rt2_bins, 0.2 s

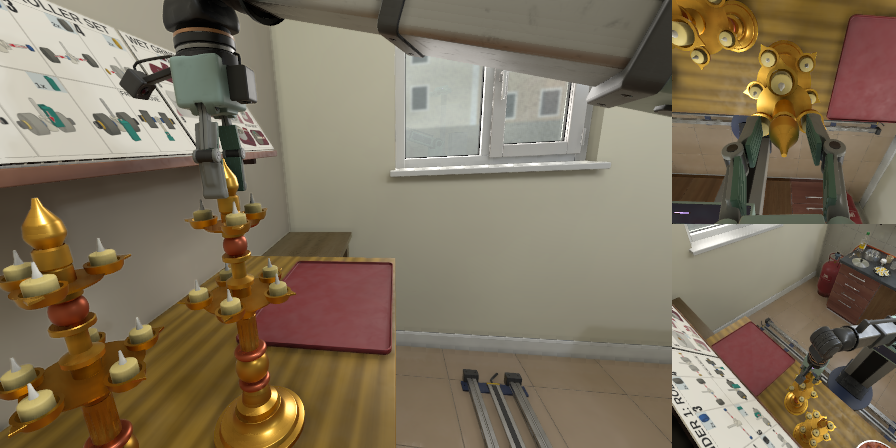R 676 -220 367, 0 0 -100, 9 -100 0, 45. Camera 474 121 403, 19 -95 -25, -98 -18 -6

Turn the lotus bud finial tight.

0 128 128 129 128 128 128 135
